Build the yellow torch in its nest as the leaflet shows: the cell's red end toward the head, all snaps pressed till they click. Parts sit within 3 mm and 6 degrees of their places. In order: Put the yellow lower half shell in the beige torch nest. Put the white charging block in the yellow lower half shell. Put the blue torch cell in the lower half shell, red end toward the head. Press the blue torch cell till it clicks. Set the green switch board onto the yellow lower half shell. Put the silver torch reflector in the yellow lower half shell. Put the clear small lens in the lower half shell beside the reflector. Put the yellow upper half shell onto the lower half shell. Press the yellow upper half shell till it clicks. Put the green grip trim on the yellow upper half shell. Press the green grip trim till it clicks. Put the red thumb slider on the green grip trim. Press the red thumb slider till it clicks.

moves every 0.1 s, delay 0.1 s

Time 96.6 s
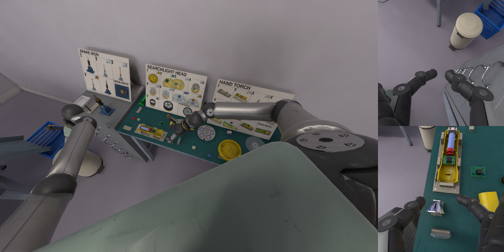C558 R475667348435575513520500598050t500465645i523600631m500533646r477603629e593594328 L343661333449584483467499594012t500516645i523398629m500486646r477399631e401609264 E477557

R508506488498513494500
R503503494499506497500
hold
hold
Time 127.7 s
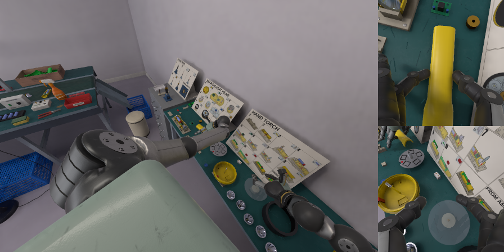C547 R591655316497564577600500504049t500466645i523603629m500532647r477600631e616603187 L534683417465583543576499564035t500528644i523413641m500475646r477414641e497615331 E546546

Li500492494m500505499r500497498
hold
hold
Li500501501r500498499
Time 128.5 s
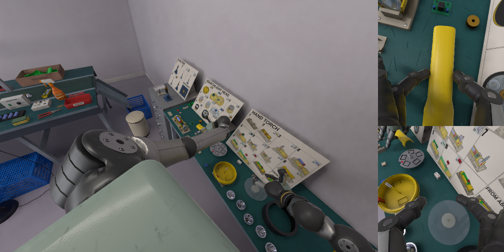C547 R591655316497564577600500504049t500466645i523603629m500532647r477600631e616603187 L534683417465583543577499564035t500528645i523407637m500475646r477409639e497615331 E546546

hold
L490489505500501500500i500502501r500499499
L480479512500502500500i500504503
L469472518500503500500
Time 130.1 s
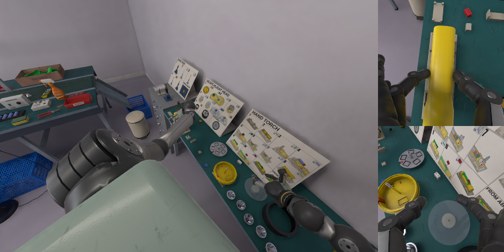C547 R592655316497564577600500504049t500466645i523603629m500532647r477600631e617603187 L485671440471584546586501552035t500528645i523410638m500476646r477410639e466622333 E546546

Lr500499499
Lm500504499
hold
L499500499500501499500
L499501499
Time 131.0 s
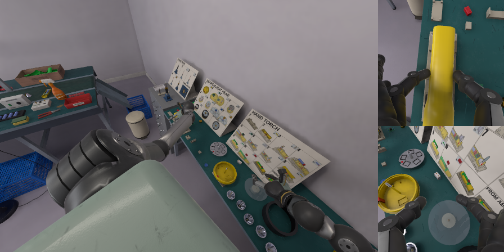C547 R592655316497564577600500504049t500466645i523603629m500532647r477600631e617603187 L485672440472584547586500550035t500529645i523410638m500475646r477410638e466622332 E546546

L500503498
L500504499
L500504499
L500503499
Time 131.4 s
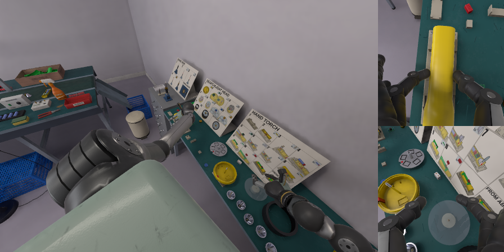C547 R592655316497564577600500504049t500466645i523603629m500532647r477600631e617603187 L485674441473584547587500550036t500529645i523410638m500475646r477410638e467623332 E546546

L500502499
L499502499
L499503498
L500503498
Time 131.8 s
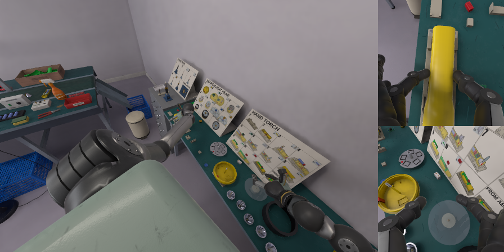C547 R592655316497564577600500504049t500466645i523603629m500532647r477600631e617603187 L485676441473584547587500550036t500529645i523410638m500475646r477410638e468623332 E546546

L500503498
L500502499
L500502499
L500502499
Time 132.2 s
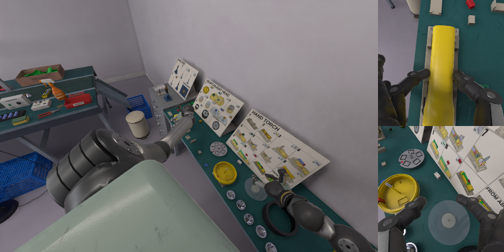C547 R592655316497564577600500504049t500466645i523603629m500532647r477600631e617603187 L485678440473584547587500550036t500529645i523410638m500475646r477410638e468623331 E546546

L499503498
Lt500496499m500506498r500500501
L500499499t500495499i500502501m500508498r500502502
Li500504502r500504503
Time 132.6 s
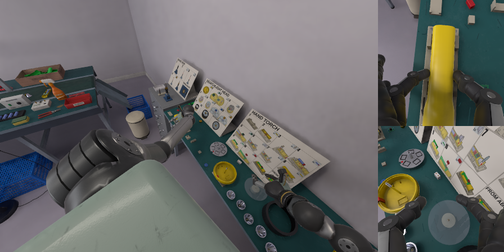C547 R592655316497564577600500504049t500466645i523603629m500532647r477600631e617603187 L485678441473584547587500550035t500528645i523410638m500475646r477409638e468623331 E546546

Li500504503r500503502
Lr500502501
hold
Li500502501r500501501
Lt500497499i500501500m500504499
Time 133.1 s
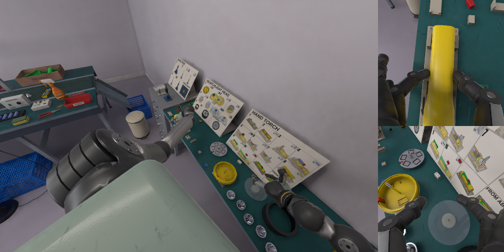C547 R592655316497564577600500504049t500466645i523603629m500532647r477600631e617603187 L485678441473584547587500550035t500528645i523414641m500475646r477413641e468623331 E546546

L499499498t500499500i500499499m500501500r500499500
Lt500501500m500499500
hold
Lt500501500m500499500r500499499
Lt500501500m500499500r500498498
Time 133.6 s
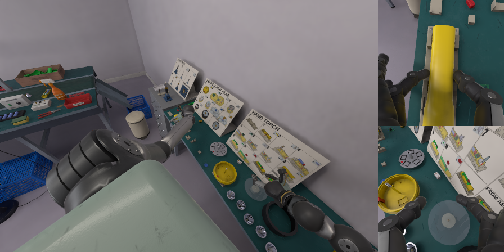C547 R592655316497564577600500504049t500466645i523603629m500532647r477600631e617603187 L485678440473584547587500550038t500530645i523414641m500474646r477411640e468623331 E546546

Lt500504500m500497500
Lt500504500r500498499
Lt500503500i500498499r500496498
Lt500501500i500492495m500498500r500487491
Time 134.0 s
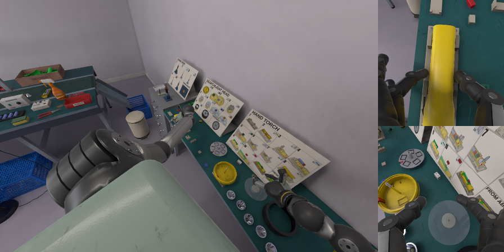C547 R592655316497564577600500504049t500466645i523603629m500532647r477600631e617603187 L485678440473584547587500550043t500532645i523414641m500472646r477414642e468623331 E546546

L500495499i500490493r500490493
L500489499i500489493
L499486502t500496500i500490492m500503501r500493494
L497489507t500493500m500506501r500494495
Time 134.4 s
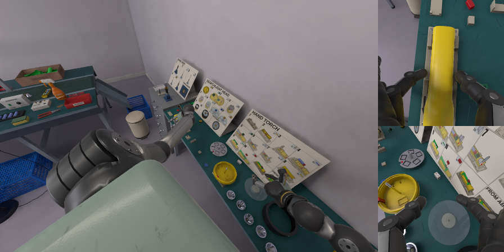C547 R592655316497564577600500504049t500466645i523603629m500532647r477600631e616603187 L485676440473584547587500550045t500533645i523404634m500470646r477403634e468623331 E546546

L496493510t500490499m500510500
L496496511t500488500m500511500
L497496509m500504500
L498497504t500492498i500502502m500513496r500501501
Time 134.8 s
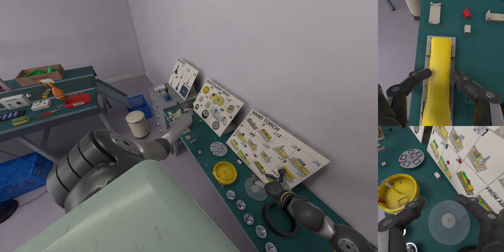C547 R592655316497564577600500504049t500466645i523603629m500532647r477600631e617603187 L484673444473584547587500550028t500524645i523398629m500479647r477398630e469620334 E546546

Lt500499500i500499500m500502500r500500499
Lt500497500m500503500
Lt500497501m500502502r500499499
Lt500496500
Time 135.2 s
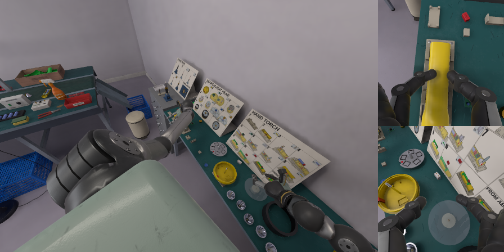C547 R592655316497564577600500504049t500466645i523603629m500532647r477600631e617603187 L483673446473584547587500550016t500519645i523397629m500485646r477400631e469620335 E546546

Lt500495500m500505500r500497497
Lt500495500m500506500
Lt500495500m500506500
Lt500495500m500505500
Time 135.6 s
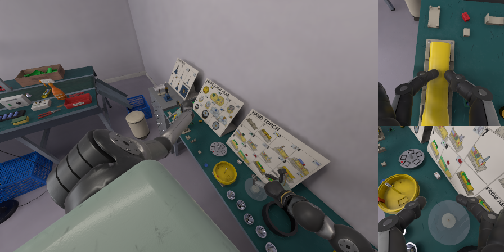C547 R592655316497564577600500504049t500466645i523603629m500532647r477600631e617603187 L483673446473584547587500550006t500514645i523397629m500490647r477400632e469620335 E546546

Lt500495500m500505500
Lt500495500
L500500499t500495498i500501501m500509496r500497497
L500502499t500490495i500506505m500517491r500501501
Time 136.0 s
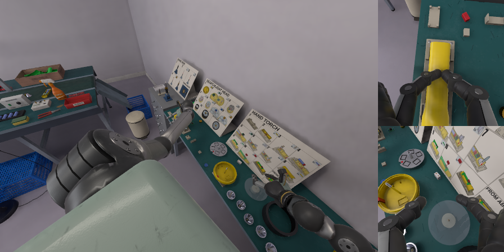C547 R592655316497564577600500504049t500466645i523603629m500532647r477600631e617603187 L483673446473584547587500550000t500509645i523397629m500494648r477401633e469620335 E546546

L500504499t500496498m500507497r500505504
L500505499i500506505r500504503
L500507498t500497499i500506505m500505498r500502501
L499510498t500497499i500506504
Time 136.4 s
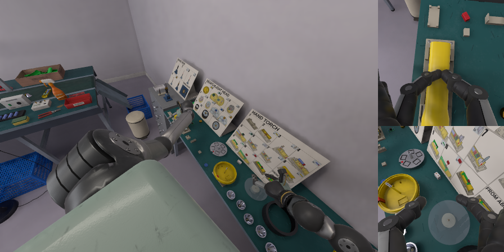C546 R592655316497564577600500504049t500466645i523603629m500532647r477600631e617603187 L483673446473584548586500550000t500509645i523402633m500495646r477405636e470620336 E546546

L499513498i500503502r500502501
L500515498t500493497m500510496r500503502
L499516498t500480489i500502501m500529482
Lt500469480i500504503m500542466r500505503
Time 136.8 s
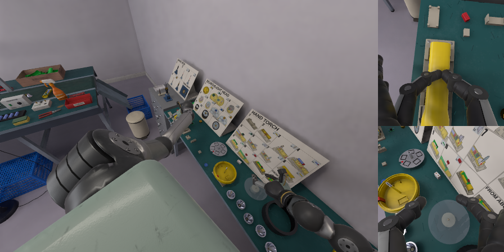C546 R592655316497564577600500504049t500466645i523603629m500532647r477600631e617604189 L483674447473583549586499550000t500509645i523407637m500495645r477407637e471620337 E546546

Lt500467477i500507504m500545461r500507504
Lt500468478i500507504m500544462r500507504
Li500506503m500544463r500507504
Li500507503r500507504
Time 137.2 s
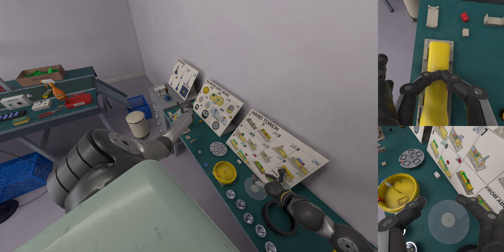C546 R592655316497564577600500504049t500466645i523603629m500532647r477600631e616604189 L484674448473583549586499550000t500507644i523414641m500497645r477414641e471620337 E546546

Li500506503r500506503
L498510497i500505502
L498500497
L498489496t500471481i500499500m500541467r500499500
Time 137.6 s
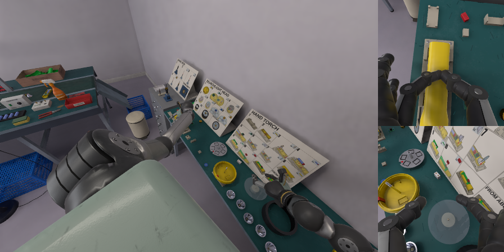C546 R592655316497564577600500504049t500466645i523603629m500532647r477600631e617603188 L484674448473583549586499550000t500507644i523421644m500497645r477421645e471620337 E546546

L497476496t500485491i500491496m500524484r500490495
L492466492t500505499i500482490m500498498r500484490
L486463486t500513501i500483489m500485501r500484490
L482466483i500487491r500487491
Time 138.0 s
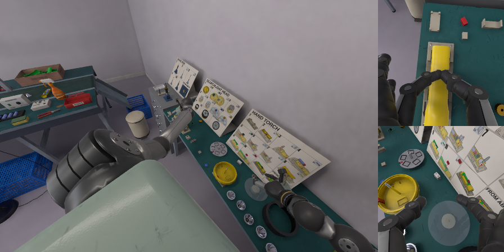C547 R592655315497564577600500504049t500466645i523603629m500532647r477600631e616603187 L482666444473584547587500550000t500508644i523413641m500496645r477413641e466620335 E546546

L482472484i500491493r500490492
L487483488t500505501m500495501
L493492493
Li500499499r500497497
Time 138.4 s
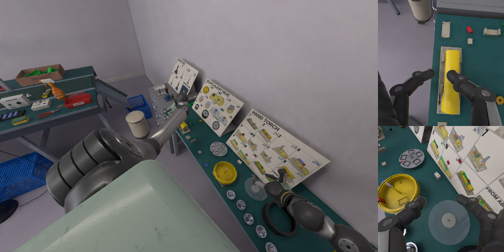C547 R592655316497564577600500504049t500466645i523603629m500532647r477600631e617603187 L476655438473584547587500550019t500519645i523398630m500482646r477399631e456621333 E546546

hold
hold
hold
L500498499499501500500i500498498
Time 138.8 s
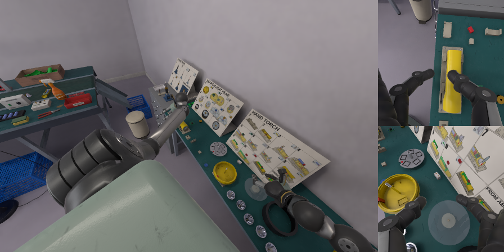C547 R592655316497564577600500504049t500466645i523603629m500532647r477600631e617603187 L475654438473584547587500550021t500520645i523399631m500482646r477399631e455621333 E546546

L500498499499503501500
L500498498498506501500
L500498498497508502500
L500497498496510502500
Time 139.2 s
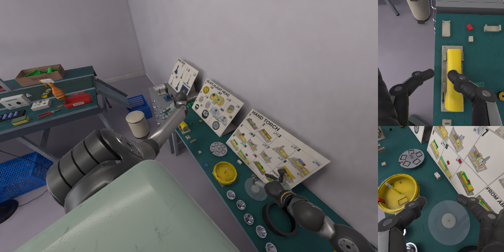C547 R592655316497564577600500504049t500466645i523603629m500532647r477600631e617603187 L475654438475585546590502544021t500520645i523399631m500482646r477399631e455622333 E546546

L500496497495512503500
L500496497494515504500
L499496497493517504500
L498496496493519504500
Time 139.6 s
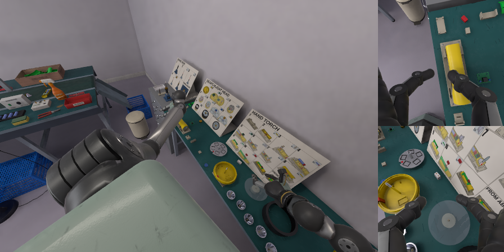C547 R592655316497564577600500504049t500466645i523603629m500532647r477600631e617603187 L475653437479587544596510525021t500520645i523399631m500482646r477399631e456622332 E546546

L498495496493521504500e510502499
L497496495493522504500e511501499
L497496495493524504500e509502498
L495496494494526505500e508502497
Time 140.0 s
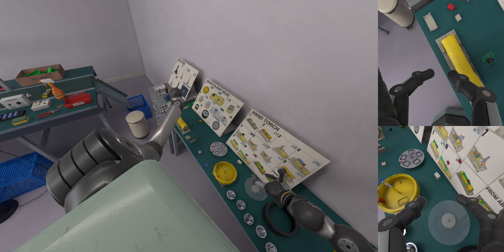C547 R592655316497564577600500504049t500466645i523603629m500532647r477600631e617603187 L474652436487591540598517492021t500520645i523399631m500482646r477399631e459624330 E546546

L494497493494528505500e508502497
L493496493495529505500e508502497
L492498491495530505500e508503497
L491499491496530505500e508503497
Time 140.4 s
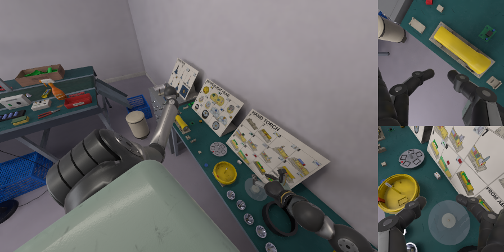C547 R592655316497564577600500504049t500466645i523603629m500532647r477600631e617603187 L472651433496593536584522451021t500520645i523399631m500482646r477399631e462625329 E546546

L491500490497531504500e509503496
L490500489498531504500e508502496
L489501487498531504500
L488502487499530504500
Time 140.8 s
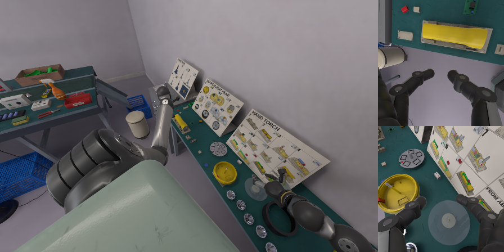C547 R592655316497564577600500504049t500466645i523603629m500532647r477600631e617603187 L468651429506595532552524418021t500520645i523399631m500482646r477399631e466626326 E546546

L488504486500530504500
L489504486501530503500
L489505486501528503500e506502497
L489505485501527503500e503502497
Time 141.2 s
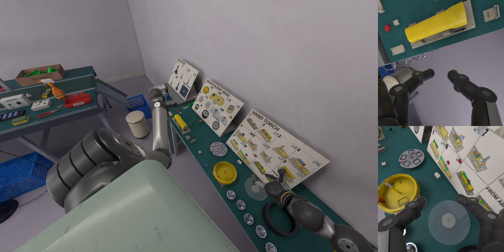C547 R592655316497564577600500504049t500466645i523603629m500532647r477600631e617603187 L463653423514595527509526404021t500520645i523399631m500482646r477399631e470628324 E546546

L489505485501525503500e503502496
L490506485502524502500e505501496
L490506486502522502500
L491506487502520502500
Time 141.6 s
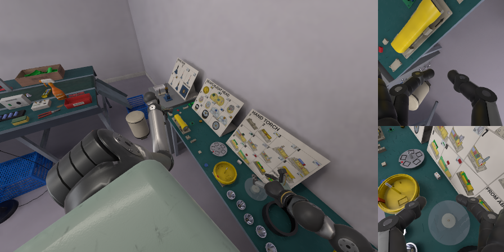C547 R592655316497564577600500504049t500466645i523603629m500532647r477600631e617603187 L459657417520595524473528408021t500520645i523399631m500482646r477399631e472629322 E546546

L493505487502518502500
L494505488502516501500
L494504490502513501500
L495503492501510501500
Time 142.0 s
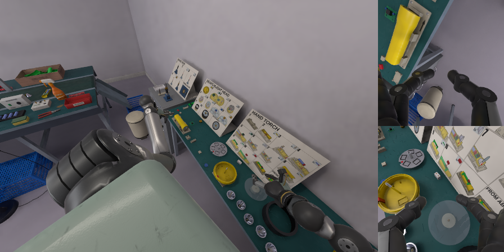C547 R592655316497564577600500504049t500466645i523603629m500532647r477600631e617603187 L455659412523595521449530419021t500520645i523399631m500482646r477399631e475629320 E546546

L497502493501508501500
L498501495501506500500
L499500496
hold
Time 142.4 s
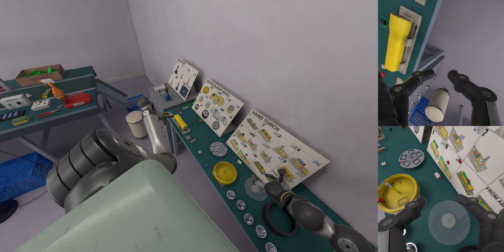C547 R592655316497564577600500504049t500466645i523603629m500532647r477600631e617603187 L454660410525595520441531426021t500520645i523399631m500482646r477399631e476630319 E546546

hold
hold
B500503498
B501510494
B502520489
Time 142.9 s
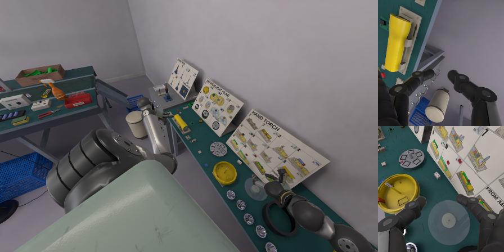C547 R592655316497564577600500504049t500466645i523603629m500532647r477600631e616603187 L454660410525595520441531426021t500520645i523399631m500482646r477399631e476630320 E546546

B504530484
B505540478
B506547474
B506554470
